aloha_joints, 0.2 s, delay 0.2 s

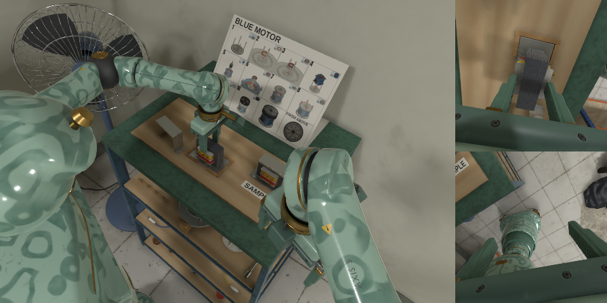R joints 125 49 -87 116 -110 128 -156, 398 -205 293, 0 0 -100, 0 -100 0, 110. L joints 87 42 -79 97 120 -115 19, 513 212 86, 0 0 -100, -96 -28 0, 44. Torso joints 297. Camera 168 -316 823, 39 50 -77, 82 -57 5
[1.521, 0.729, -1.386, 1.700, 2.094, -2.013, 0.337, 0.40, 2.185, 0.854, -1.522, 2.019, -1.920, 2.239, -2.720, 1.00, 0.297]

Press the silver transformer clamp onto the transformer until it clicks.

[1.570, 0.808, -1.381, 1.767, 2.171, -2.056, 0.327, 0.55, 2.185, 0.853, -1.521, 2.020, -1.920, 2.239, -2.719, 1.00, 0.297]
